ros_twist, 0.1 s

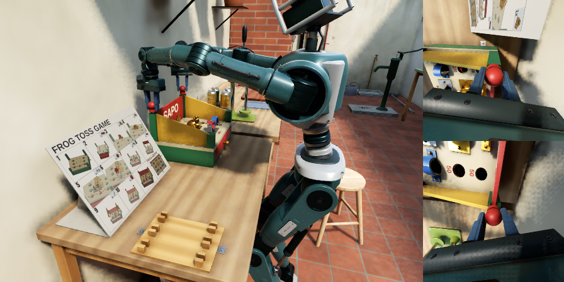R 637 -258 248, 0 0 -100, 91 41 0, 32. L 620 79 242, 0 -1 -100, 99 -14 0, 32. Base. Camera 44 1018 563, 29 -87 -40, -95 -32 1

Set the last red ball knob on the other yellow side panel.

right_twist: {linear: {x: 0.004, y: -0.012, z: -0.001}, angular: {x: 0.04, y: 0.05, z: -2.05}}
right_gripper: {position: 0.000}
left_twist: {linear: {x: 0.004, y: -0.020, z: 0.000}, angular: {x: -0.01, y: -0.01, z: -2.12}}
left_gripper: {position: 0.000}
cmd_vel: {linear: {x: 0.000, y: 0.000}, angular: {z: 0.00}}
